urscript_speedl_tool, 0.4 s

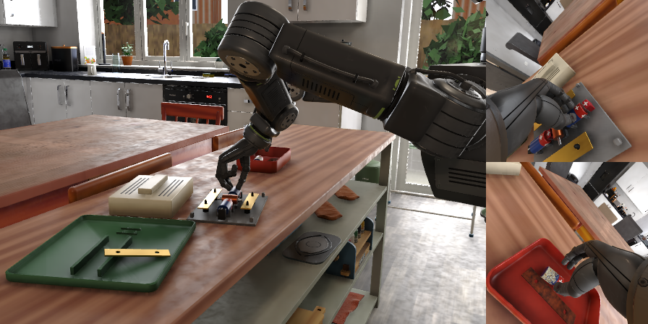R 51 289 1384, -1 100 0, -98 -1 20, 34, tips 13 16 105, 20 63 105, 5 63 105, -8 34 55, -18 33 50. L -17 305 1037, 0 100 -1, 98 -1 -18, 7, tips 12 -30 104, 20 -49 105, 6 -50 105, -8 -34 53, -18 -33 48. Camera 346, 0 23 97, 100 -1 0

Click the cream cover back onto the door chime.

speedl(in_tool([0.002, -0.001, -0.002, 0.00, 0.00, 0.00]), a=5) # right
rq_move(148) # right
set_thumb([0.000, 0.000, 0.000]) # right
set_index([0.000, 0.000, 0.000]) # right
set_middle([0.000, 0.000, 0.000]) # right
set_ring([0.000, 0.000, 0.000]) # right
set_little([0.000, 0.000, 0.000]) # right
speedl(in_tool([-0.001, 0.000, -0.057, 0.00, 0.00, 0.00]), a=5) # left
rq_move(205) # left
set_thumb([0.000, 0.004, -0.002]) # left
set_index([0.000, -0.002, -0.001]) # left
set_middle([0.000, -0.005, -0.003]) # left
set_ring([0.000, 0.000, 0.004]) # left
set_little([-0.001, 0.000, 0.002]) # left
